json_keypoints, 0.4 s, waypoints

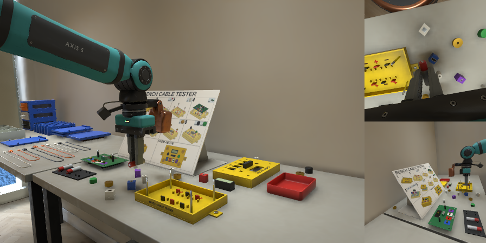R 495 144 89, -1 1 -100, -21 98 1, 13. Camera 160 -493 281, 61 78 -13, 79 -62 -3
{"arm": {"points": [495.9, 143.7, 208.6, 498.6, 128.1, 88.4, 491.4, 160.6, 88.7]}}

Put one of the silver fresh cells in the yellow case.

{"arm": {"points": [529.1, 34.6, 195.8, 531.5, 20.0, 75.8, 526.1, 49.1, 75.8]}}
